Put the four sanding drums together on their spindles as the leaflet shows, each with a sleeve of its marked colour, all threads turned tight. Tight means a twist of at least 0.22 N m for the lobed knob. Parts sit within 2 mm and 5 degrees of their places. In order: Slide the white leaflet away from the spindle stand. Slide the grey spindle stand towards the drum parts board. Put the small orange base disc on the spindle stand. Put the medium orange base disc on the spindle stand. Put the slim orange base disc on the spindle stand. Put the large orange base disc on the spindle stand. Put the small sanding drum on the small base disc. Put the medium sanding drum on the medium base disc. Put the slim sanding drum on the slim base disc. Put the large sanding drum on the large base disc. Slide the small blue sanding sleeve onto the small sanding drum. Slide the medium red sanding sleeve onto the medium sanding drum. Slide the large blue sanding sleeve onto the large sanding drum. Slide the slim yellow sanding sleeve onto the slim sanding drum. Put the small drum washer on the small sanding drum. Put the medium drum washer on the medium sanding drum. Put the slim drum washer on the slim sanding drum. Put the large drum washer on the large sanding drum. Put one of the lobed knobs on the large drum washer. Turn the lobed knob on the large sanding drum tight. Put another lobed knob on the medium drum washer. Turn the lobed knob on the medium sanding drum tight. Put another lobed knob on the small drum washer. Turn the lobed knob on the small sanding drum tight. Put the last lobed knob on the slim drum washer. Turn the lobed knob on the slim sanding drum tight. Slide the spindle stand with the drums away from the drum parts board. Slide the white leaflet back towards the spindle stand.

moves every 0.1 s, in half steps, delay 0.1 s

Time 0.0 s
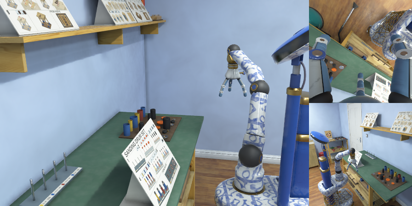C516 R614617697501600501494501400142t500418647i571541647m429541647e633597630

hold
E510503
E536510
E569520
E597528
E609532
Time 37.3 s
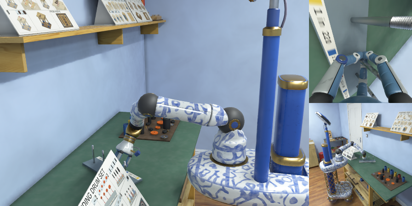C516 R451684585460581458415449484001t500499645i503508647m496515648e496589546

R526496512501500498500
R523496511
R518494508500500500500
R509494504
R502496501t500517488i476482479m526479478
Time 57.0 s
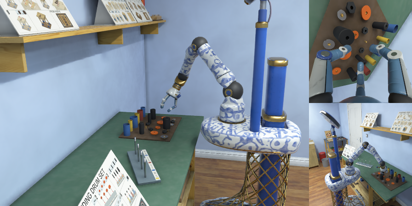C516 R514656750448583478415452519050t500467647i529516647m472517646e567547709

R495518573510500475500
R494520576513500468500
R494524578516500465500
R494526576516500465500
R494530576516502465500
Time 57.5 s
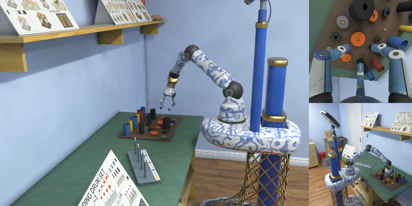C516 R513663771473596488404475514058t500463647i532518647m468518646e556559713

R493534574516502465500
R494540567513500470500
R496542559511500477500
R499540539509500486500
R499534521
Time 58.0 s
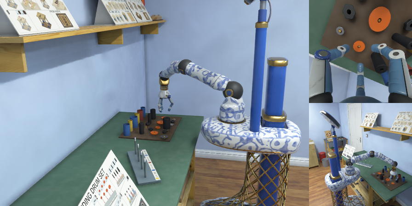C516 R513672788499600497401499513058t500463647i532518647m468518646e547581721

R500518508
hold
R500500500
hold
R500502500
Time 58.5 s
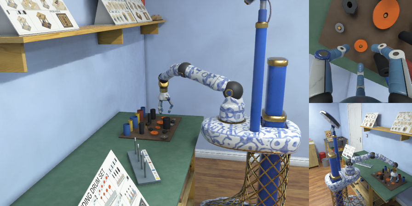C516 R513676791501600499401501513058t500463647i532518647m468518646e547586722

R500512500
R498528499
R498542500500502500500
R498548500e493534504
R500542500
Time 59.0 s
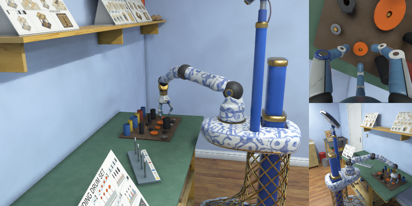C516 R513683791501600499401501514058t500463647i532518647m468518646e547589723

R500532498t500503500i497499500m502499500
R500516500t500509500i492496500m507496500
Rt500513500i489494500m510494500
Rt500512500i489494500m510494500
Rt500506500i495497500m506497500
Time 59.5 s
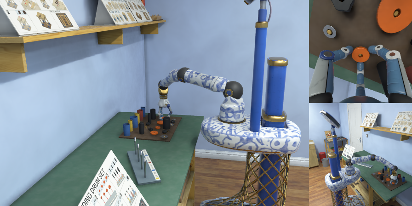C516 R513689791501600499401501514040t500473647i524514647m475514647e546594724

Rt500500499i500499499m504498500
Rt500506497i494496497m504498498
R500498500t500510496i488493495m509495496
R500484500t500515495i483491493m513492494
R500468498i484490493
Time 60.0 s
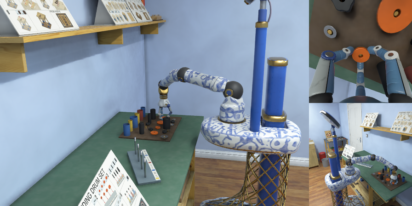C516 R513688791501600499401501514035t500475647i523514647m478512646e546594724

R500456492t500513495m513493494
R498450482m514493494
R494446458500498500500
R490448433
R487454413500498498500
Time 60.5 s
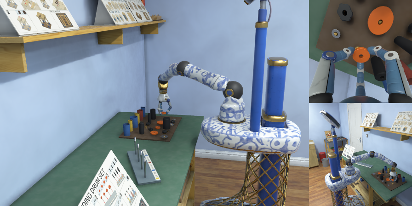C516 R512677786500600500401500513034t500476647i522514647m478512646e545583719

R484460401e485434419
R483464395498496499500e488440416
R484468393498496499500
R485472395500496498500
R484474393500496498500
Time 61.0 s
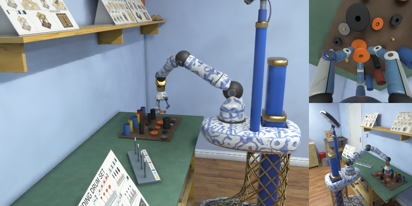C516 R508666761500600500401500511034t500476647i522514647m478512646e542565698

R482476391498494499500
R482478393498494499500e511466427
R484480393498494499500i486488493e513470427
R484480391500494498500
R484482391
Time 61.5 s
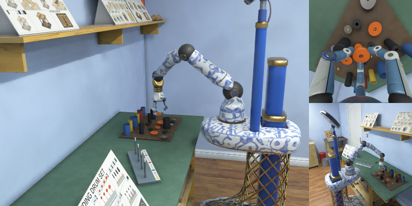C516 R503660733501600500400501506034t500476647i522514647m478512646e545553678

R484484393498496499500
R482486393498494499500
R482486393500494500500e521484441
R484486393500494500500e520488439
R484486393
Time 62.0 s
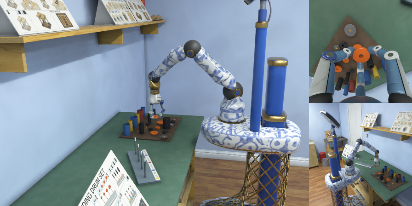C516 R498655701501600501400501501034t500476647i523513647m479513646e551547661

R484488393498494499500
R484490391
R484490391500494500500
R482490393500494500500e517504451
R484492393498494500500e513510452
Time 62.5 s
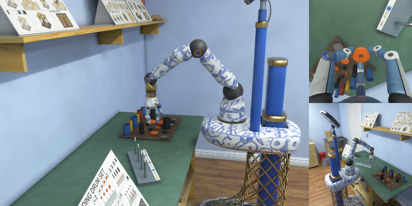C516 R494652672501600501400501496034t500476647i523513647m479513646e556545648

R484494391498494500500
R484496391500494500500
R482496393500496500500
R482498393498496500500
R484500391498494500500
